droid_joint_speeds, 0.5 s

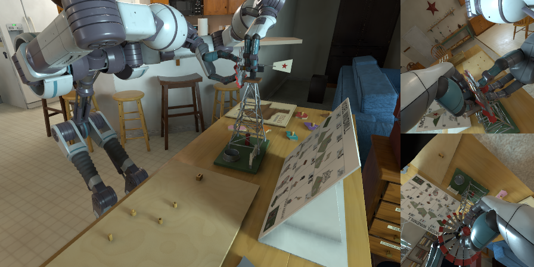R joints 142 4 -92 114 54 -89 -79, 658 249 327, 98 22 0, 0 2 -100, 35, tips 21 30 153, 34 85 155, 9 86 154. L joints 127 58 -69 93 119 -82 -38, 723 261 339, 2 -6 -100, -21 98 -6, 21, tips 22 -36 153, 29 -77 155, 6 -77 154. Torso joints 341. Camera 1109 -537 491, -56 71 -44, 79 61 -2

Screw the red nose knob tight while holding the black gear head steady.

[0.00, 0.00, 0.00, 0.00, 0.00, 0.00, 0.00, 0.79, 0.000, 0.010, 0.000, 0.000, -0.012, 0.000, 0.000, -0.010, 0.000, 0.00, 0.00, 0.00, 0.00, 0.00, 0.00, 0.00, 0.95, 0.002, -0.002, -0.002, 0.000, 0.000, 0.000, 0.001, -0.002, 0.001, 0.000]
